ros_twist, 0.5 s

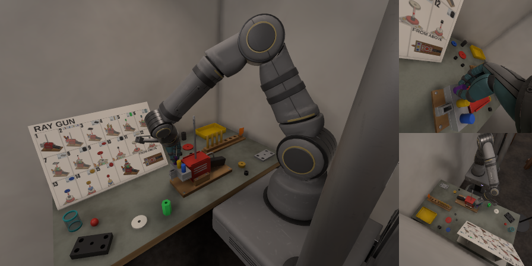R 428 152 121, 1 -2 -100, 65 -76 2, 9, tips 12 27 104, 20 48 105, 5 49 105. Base. Camera -94 408 507, 73 -52 -45, -59 -81 -3

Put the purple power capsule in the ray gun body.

twist: {linear: {x: -0.001, y: 0.000, z: -0.001}, angular: {x: 0.00, y: 0.00, z: 0.00}}
gripper: {position: 0.000}
thumb: {thumb_x: -0.001, thumb_y: -0.014, thumb_z: 0.004}
index: {index_x: 0.001, index_y: 0.006, index_z: 0.001}
middle: {middle_x: -0.001, middle_y: 0.006, middle_z: 0.002}
cmd_vel: {linear: {x: 0.000, y: 0.000}, angular: {z: 0.000}}
